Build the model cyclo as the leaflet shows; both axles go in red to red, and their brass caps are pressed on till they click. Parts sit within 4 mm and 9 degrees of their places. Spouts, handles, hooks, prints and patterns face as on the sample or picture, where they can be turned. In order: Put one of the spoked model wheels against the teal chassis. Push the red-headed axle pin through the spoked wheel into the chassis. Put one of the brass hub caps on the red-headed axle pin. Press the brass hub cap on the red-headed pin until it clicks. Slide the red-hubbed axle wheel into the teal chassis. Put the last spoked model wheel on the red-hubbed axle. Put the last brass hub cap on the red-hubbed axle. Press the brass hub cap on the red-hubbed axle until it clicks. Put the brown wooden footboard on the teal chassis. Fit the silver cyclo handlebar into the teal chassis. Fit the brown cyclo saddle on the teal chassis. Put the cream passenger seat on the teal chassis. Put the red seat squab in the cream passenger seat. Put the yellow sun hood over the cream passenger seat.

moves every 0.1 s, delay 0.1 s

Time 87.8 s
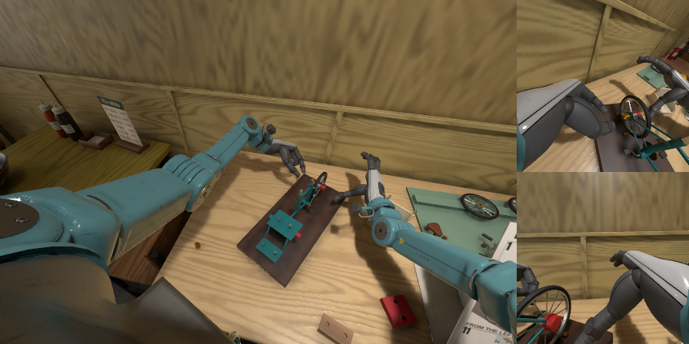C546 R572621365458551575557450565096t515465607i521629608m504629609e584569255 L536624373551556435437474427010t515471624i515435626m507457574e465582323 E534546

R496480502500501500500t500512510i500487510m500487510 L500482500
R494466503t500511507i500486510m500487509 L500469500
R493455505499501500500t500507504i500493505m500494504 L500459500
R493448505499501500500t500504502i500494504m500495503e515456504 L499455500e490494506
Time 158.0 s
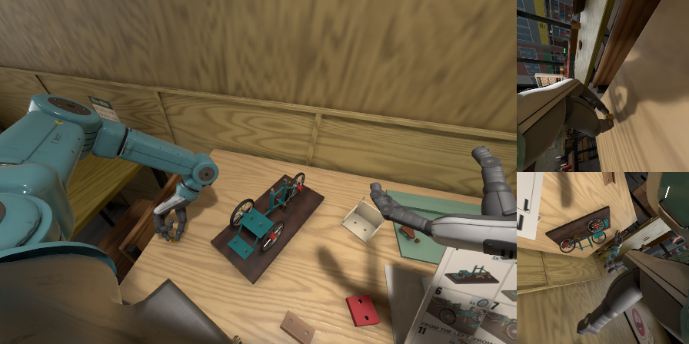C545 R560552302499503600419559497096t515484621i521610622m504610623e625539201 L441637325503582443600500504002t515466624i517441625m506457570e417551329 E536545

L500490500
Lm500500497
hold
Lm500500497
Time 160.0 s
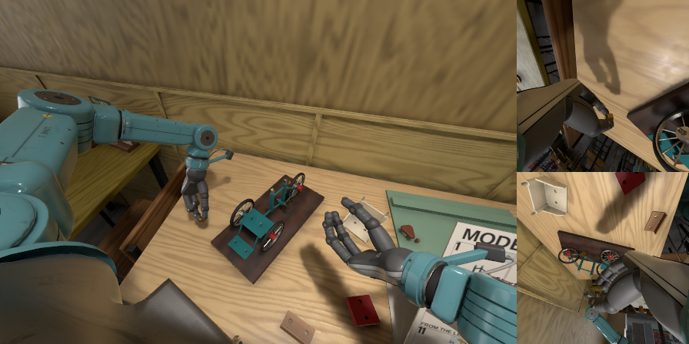C545 R538582306461492592472596496023t515523624i521561626m504560625e619552221 L463627335532549419572431487002t515466624i517441625m507456563e417548329 E536545

R483521502503488488500t500511500 L518500509494507483500
R482527503503487489500t500502499i500496499m500498499 L517501509494506483500
R482533505502487490500t500507498i499493498m500496499 L518501509494506483500
R482540507502488492500t500503500i500501500m499500500 L517503508494507483500e520509507
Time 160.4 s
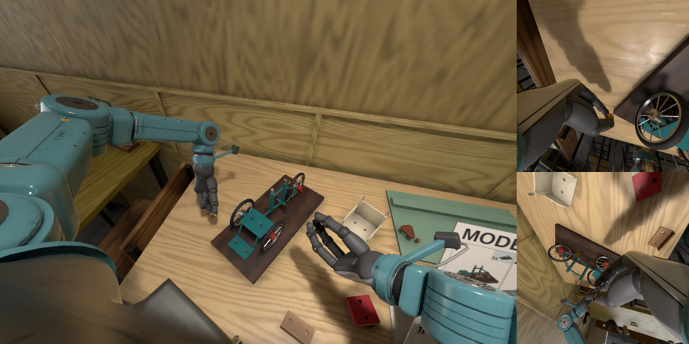C545 R530593307444496583490599497010t515532624i521557625m504557625e616552228 L470626338534533412550414487003t516466624i517441625m507455562e422552331 E536545

R483545509502488494500t500505499i500498499m500499500 L518503508495507483500
R484546510501489496500t501510497i500495498m500498499 L518503508495507483500
R485545510501491497500t500499500i500502500m500501500 L518504508494507483500
R487543510501493498500t500502500i499500500m500499500 L517504508494506484500
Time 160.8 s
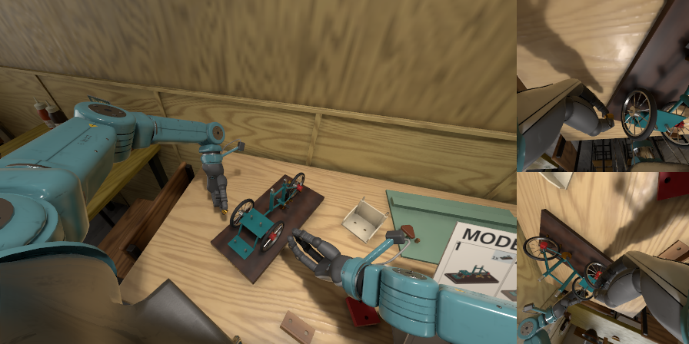C545 R523611310431499572498600499000t516540622i521552624m504555624e609557237 L478627342530517406526404491003t516466624i517441625m507455562e431556334 E536545

R490540509501494499500t500505498i500498499m500499499 L516504507495506485500
R493531507500495499500t501509497i500494498m500497499 L513503505496505489500
R495521505500497499500t499496502i501504502m500502501 L508502503497503493500
R497510503i500505502 L504501501499501496500
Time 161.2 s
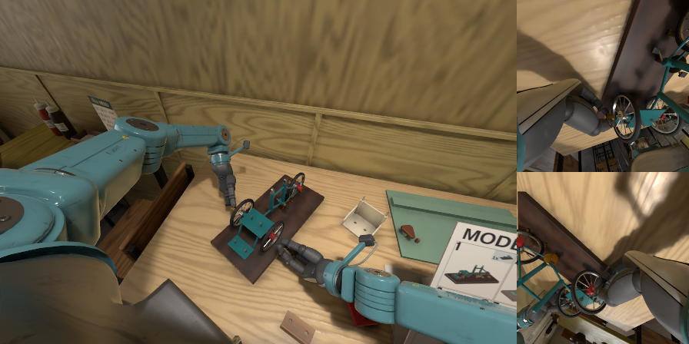C545 R518626314425500566500600500000t516542622i521553624m504554624e602565242 L484628344525505403507400497003t516466624i517441625m507455562e443564334 E536545

hold
L500500500500500500500
Rm500501500
hold
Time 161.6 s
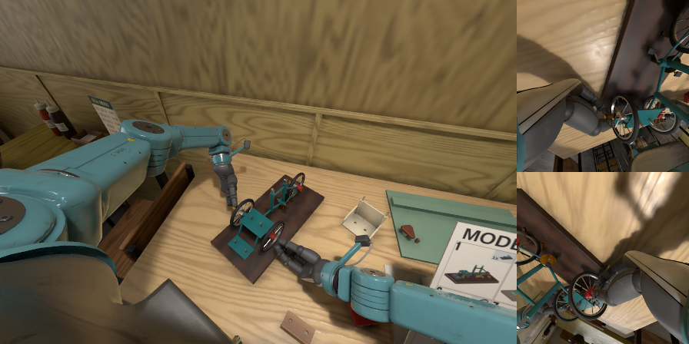C545 R518628314425500566500600500006t515536624i521558626m504557625e600567243 L485628344525504403504400497003t516466624i517441625m507455562e446566334 E536545

R500500500t500504500i500497500m500497500
R497500503t500506500i500494500m500495500 L502500498500501500500
R494500506m500495500 L504500496
R493500506 L504500496
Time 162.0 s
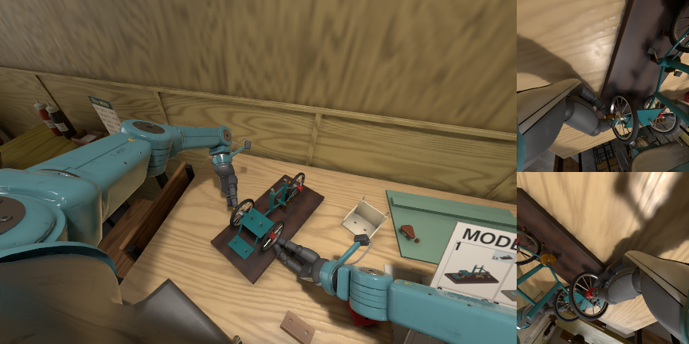C545 R517628315425500566500600500000t515540625i521554626m504554625e600567243 L485628344524504403505400497003t516466624i517441625m507455562e446566334 E536545

R494500505t501505498i500496498m500498499 L503499497
Rt501511496i499492497m500497498 L503499497
Rt502516494i499489496m500495498 L505500497
Rt502512496i499492497m500497499
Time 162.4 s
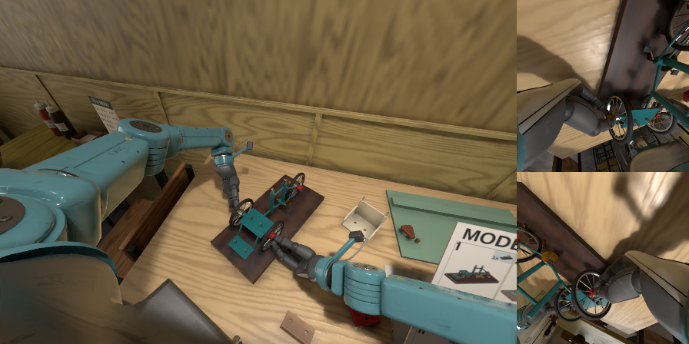C545 R515628316425500566500600500000t515543624i521551625m504551624e598567245 L487628342524504403504400497003t516466624i516441625m507455562e445565334 E536545

Rt502509497i500493497
Rt503514495i499490496m501497499
hold
hold
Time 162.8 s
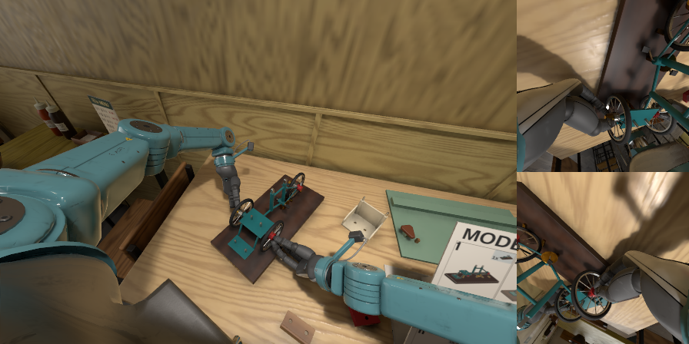C545 R515628316425500566500600500000t514544624i521551625m504550624e597567245 L487628342524504403504400497003t516466624i516441625m507455562e445565334 E536545

hold
hold
Rt503514494 Lt502489497i501510497
Rm500496498 L500499500t500496499i500503499
Lt500501500i500499500
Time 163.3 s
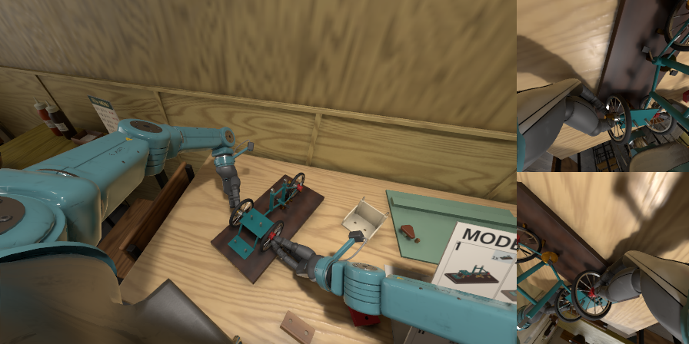C545 R515628316425500566500600500000t514544624i521551625m505550625e597567245 L487628342524504403504400497003t516466624i516441625m507455562e445565334 E536545

Lt500501500i500499500
Lt500502500i500499500
Rm500497498 Lt500502500i500498500
Lt500505500i500495500m500500502
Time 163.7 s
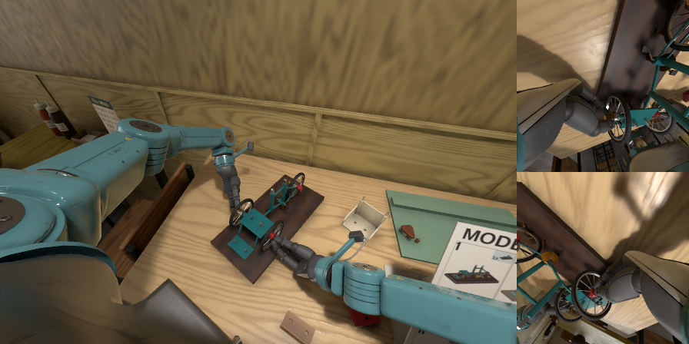C545 R515628316425500566500600500000t514544624i521551625m505550624e597567245 L487628342524504403504400497006t516468624i516439625m507455562e445565334 E536545

Li500495500m500503504
Li499496500m500503506
Rt502507498i500494498m500499500 Lm500502508
Rt501501499i500498499m500501500
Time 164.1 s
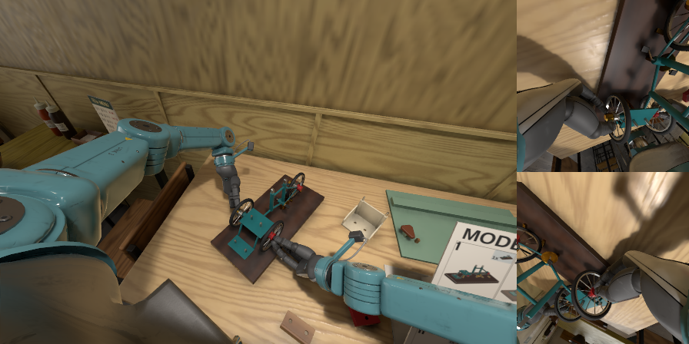C545 R515628316425500566500600500000t514544624i521551625m504550624e597567245 L487628342524504403504400497011t516472624i516434625m507457566e444565334 E536545

L499500501m500500502
Rt501505498i500496499 L494500505m500500502
Rt502511496i500492497m500497499 L489500508500499500500t500497500i500503500m500499503
Rt502515495i499490496m500496499 L490500507499494499500t500495500i500505500
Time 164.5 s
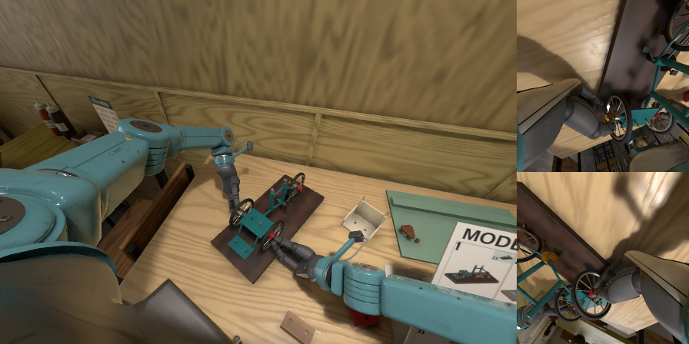C545 R515628316425500566500600500000t514542624i521551625m504551624e597567245 L486628343524504403504400497012t516473624i515433625m507458571e445565334 E536545

Rt503515495 L494501504499489498500i500505500
L496501500499485498500t499496500i500506500
Rt503514495i499490496 L497501498500483498500t499496500i500505500
L497501498500483498500t499498500i500502500
